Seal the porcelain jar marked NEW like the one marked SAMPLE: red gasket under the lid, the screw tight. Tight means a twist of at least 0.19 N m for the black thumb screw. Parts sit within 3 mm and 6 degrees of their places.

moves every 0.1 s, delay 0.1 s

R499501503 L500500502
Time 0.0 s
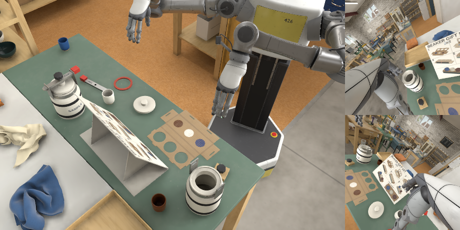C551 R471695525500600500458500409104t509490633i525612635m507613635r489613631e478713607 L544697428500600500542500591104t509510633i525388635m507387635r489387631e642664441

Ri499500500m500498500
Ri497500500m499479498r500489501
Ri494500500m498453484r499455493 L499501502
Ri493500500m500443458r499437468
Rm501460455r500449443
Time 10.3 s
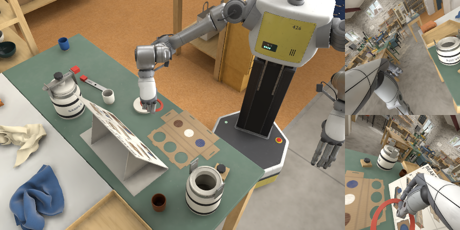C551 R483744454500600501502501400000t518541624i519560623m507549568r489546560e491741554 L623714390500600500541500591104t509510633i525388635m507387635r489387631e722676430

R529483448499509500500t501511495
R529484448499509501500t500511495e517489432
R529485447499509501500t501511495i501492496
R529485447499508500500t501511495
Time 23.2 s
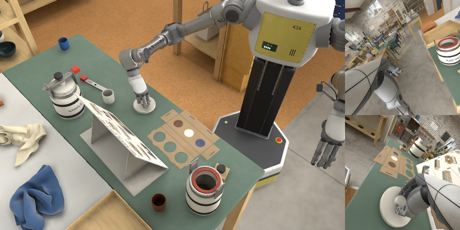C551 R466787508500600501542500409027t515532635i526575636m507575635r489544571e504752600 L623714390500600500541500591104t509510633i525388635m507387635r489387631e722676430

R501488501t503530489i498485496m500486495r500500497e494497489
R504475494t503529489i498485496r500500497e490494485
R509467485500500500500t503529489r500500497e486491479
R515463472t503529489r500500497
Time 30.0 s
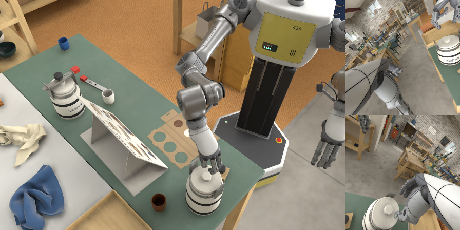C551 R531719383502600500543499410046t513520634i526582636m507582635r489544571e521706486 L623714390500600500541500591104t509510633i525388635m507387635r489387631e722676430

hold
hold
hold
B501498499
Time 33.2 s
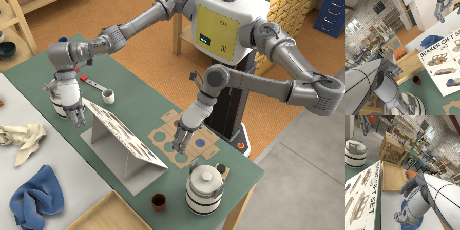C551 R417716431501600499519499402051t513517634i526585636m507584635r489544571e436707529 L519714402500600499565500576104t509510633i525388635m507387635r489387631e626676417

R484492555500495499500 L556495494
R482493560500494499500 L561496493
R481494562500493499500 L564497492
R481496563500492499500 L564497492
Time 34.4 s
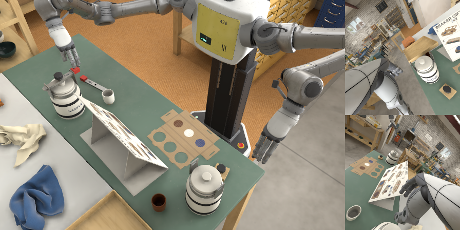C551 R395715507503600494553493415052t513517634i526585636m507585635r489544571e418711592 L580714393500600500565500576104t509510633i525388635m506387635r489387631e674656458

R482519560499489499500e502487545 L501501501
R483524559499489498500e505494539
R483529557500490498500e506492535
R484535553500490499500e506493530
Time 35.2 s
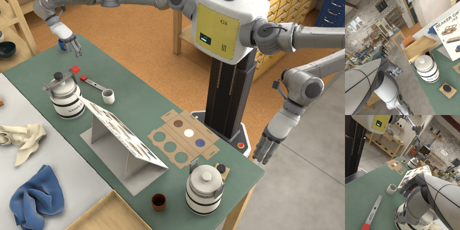C551 R382743550508599493575489435052t513517634i526585636m507585635r489544571e423709620 L580714393500600500565500576104t509510633i525388635m506387635r489387631e674656458

R493557524500494499500e503520498
R495558518500494500500
R498552511500495500500
R500544506500496500500
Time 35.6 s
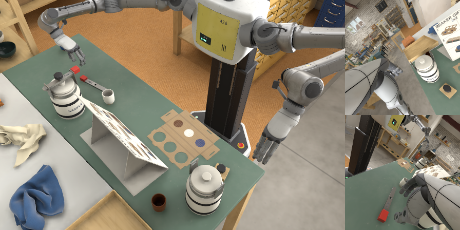C551 R379767558510599492580487442052t513517634i526585636m507585635r489544571e425718618 L580714393500600500565500576104t509510633i525388635m506387635r489387631e674656458

R501533503500497501500
R501523501501498501500
R501512500
R501504500
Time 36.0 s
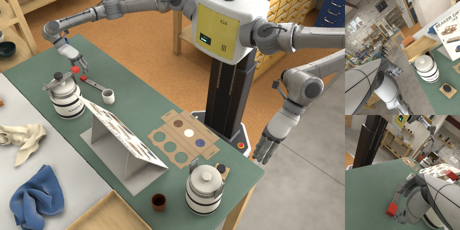C551 R379777559511599493582487444052t513517634i526585636m507585635r489544571e425723615 L580714393500600500565500576104t509510633i525388635m506387635r489387631e674656458

hold
L501501501
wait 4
L501502500
hold
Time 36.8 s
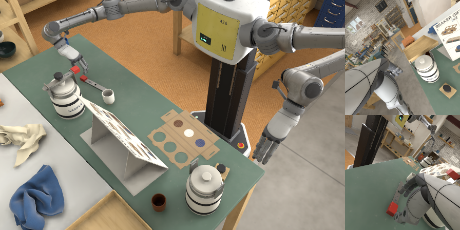C551 R379778559510599493582488444052t513517634i526585636m507585635r489544571e425723615 L580714393500600500565500576104t509510633i525388635m506387635r489387631e674656458

hold
hold
R503511499499499500500t501504500i500496500m500497500
R504521497t500505500i500498500m500498500
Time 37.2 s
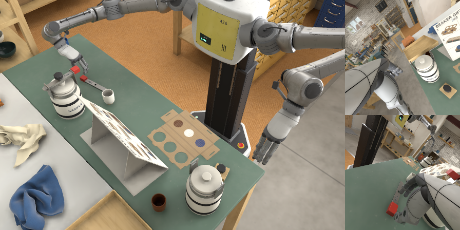C551 R380781558510599493582487445048t513519634i526583636m507583635r489544571e426724615 L580714393500600500565500576104t509510633i525388635m506387635r489387631e674656458

R503526497t501516498i499492499m500493499r500500498
R502525498t500501500i500497500m500498500r500500501
R502521499t500501500i500495500m500496500r500500501
R501515500t500500501i500496500m500496501
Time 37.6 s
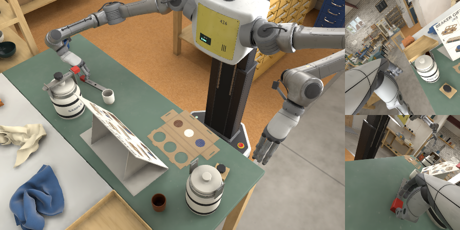C551 R380789557511599493582487445039t514524634i525578635m507579635r489544571e426729612 L580715393500600500565500576104t509510633i525388635m506387635r489387631e674656458

R501507500t500498500i500495500
Ri500495500m500495500
R501502501i500495500m500495500
Rt500499500i500495500m500495500
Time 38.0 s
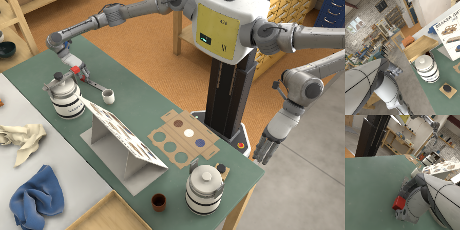C551 R380791557510599492582487445035t514522634i525573636m507573635r489544571e427730611 L580714393500600500565500576104t509510633i525388635m506387635r489387631e674656458

Ri500494500m500495500
Ri500494500m500495500
Ri500493499m500500499
Rt500507499i499494498m500496498 L500500501
Rt502521496i498489496m500490496r500500497
Rt503533491i497483494m499484494
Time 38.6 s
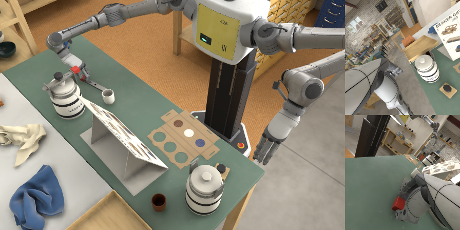C551 R381791557511599492582487445030t514524634i526569636m507569635r489544571e427730611 L580715393500600500565500576104t509510633i525388635m506387635r489387631e673656458

Rt503535489i497481493m499483493r500500497
Rt503535488i497480493m499482493r500500497
Rt503534488r500500497
R500502501t503534488m499482492r500500497
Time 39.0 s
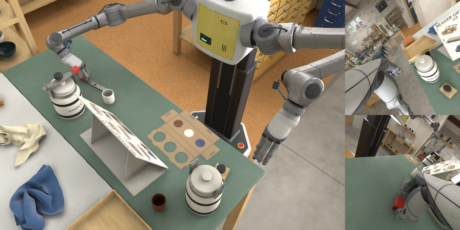C551 R380791557510599492582487445028t514525634i525569636m507569635r489544566e427730611 L580714393500600500565500576104t509510633i525388635m506387635r489387631e673656458

R500497501t503534488r500501497
R500491502t503534488r500501497
R500483501t503534488r500501497
R502476500t503534488r500501497
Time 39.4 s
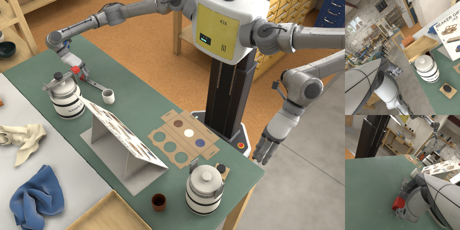C551 R380787557510599493582488445028t514525634i525569636m507569635r489545562e426728613 L580714393500600500565500576104t509510633i525388635m506387635r489387631e673656458

R502468500t503534488
R501462501t503534488r500501499e495479507
R501456501t503534488
R501451500t503534488e494472506
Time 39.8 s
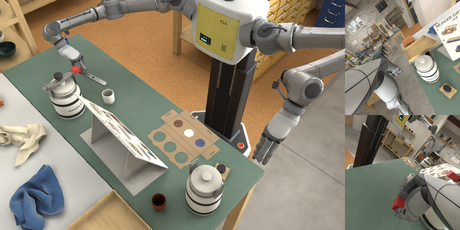C551 R380772557509599493583488445028t514525634i525569636m507569635r489546560e425721617 L580714393500600500565500576104t509510633i525388635m506387635r489387631e674656458

R503448498t502534488e494467506
R507449495t502534488e495468505
R516457485500501499500t502534488
R525467474500502499500t502534488
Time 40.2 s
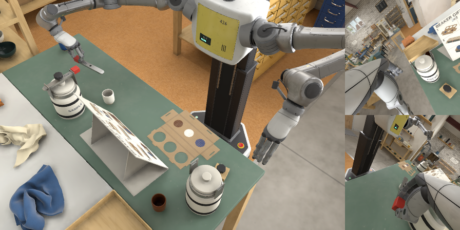C551 R384750553509599494582489444028t514525634i525569636m507569635r489546560e423709620 L580714393500600500565500576104t509510633i525388635m506387635r489387631e674656458

R532477467t502534488
R535483464499502499500t502534488
R536488463t502534488
R536490462499502499500t502534488
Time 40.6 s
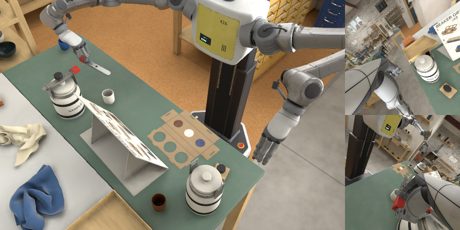C551 R399743537509599494581489442028t514525634i525569636m507569635r489546560e423708620 L580714393500600500565500576104t509510633i525388635m506387635r489387631e673656458

R536492462499503499500t502534488
R536494461498503499500t502534488
R536496461498503499500t502534488
R536496461499503499500t502534488i498481493
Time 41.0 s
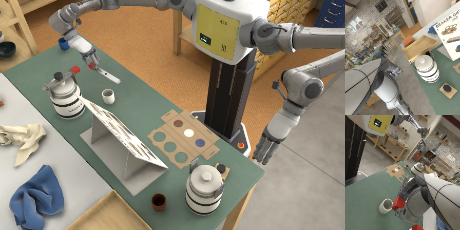C551 R413741520509599494578489439028t514525634i525569636m507569635r489546560e422711614 L580714393500600500565500576104t509510633i525388635m506387635r489387631e674656458

R537497462499503499500t502534488
R537497461498503500500t502534488
R536498461498503500500t502535488
R536498461498503499500t502534488
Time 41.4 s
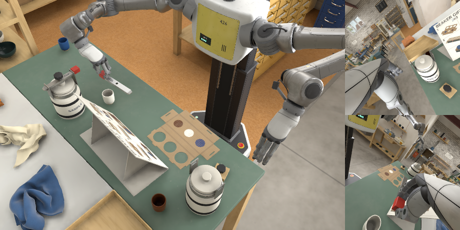C551 R428740503508599493576489435028t514525634i527568636m507569635r489546560e420715604 L580714393500600500565500576104t509510633i525388635m506387635r489387631e674656458

R536499461498504499500t502534488
R536499461499504500500t502535488
R536499461499503500500t502535488
R537499461498503499500t502535488
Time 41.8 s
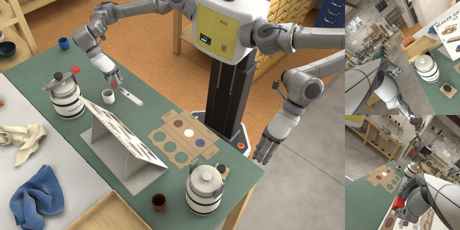C551 R443739486508599493572489432028t514525634i527568636m507569635r489546560e419718590 L580714393500600500565500576104t509510633i525388635m506387635r489387631e674656458

R537500460498504499500t502535488
R536500460498504500500t502535488
R536500461498503500500t502535488
R536500461498503500500t502535488
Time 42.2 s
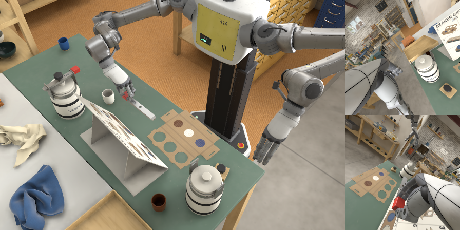C551 R458740469508599493569489429028t514525634i527568636m507569635r489546560e421721573 L580715393500600500565500576104t509510633i525388635m506387635r489387631e674656458

R536500461t502535488i496482494
R536500461499502499500t502535488
R535500461499503499500t502535488
R535500461498503500500t502534488i497481493
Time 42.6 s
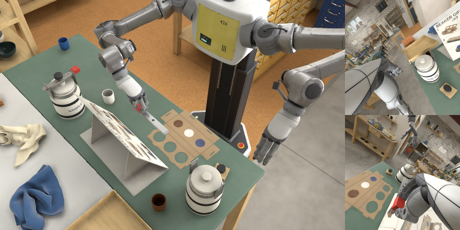C551 R473740452508599493567490426028t514525634i525569636m507569635r489546560e426722554 L580715392500600500565500576104t509510633i525388635m506387635r489387631e674656458

R535500462t502534488
R534500464498502500500t502534488
R530500468t502534488
R525500472t502534488i498481493
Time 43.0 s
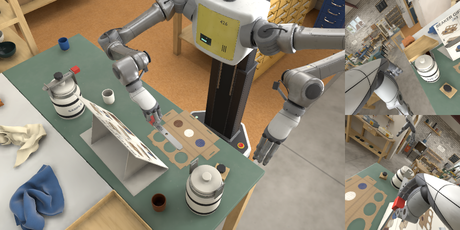C551 R486740437507599493565490425028t514525634i525569636m507569635r489546560e434722538 L580715392500600500565500576104t509510633i525388635m506387635r489387631e674656458

R519499479498501500500t501534488
R514499485t501534488
R508499493t501535488
Rt501535488
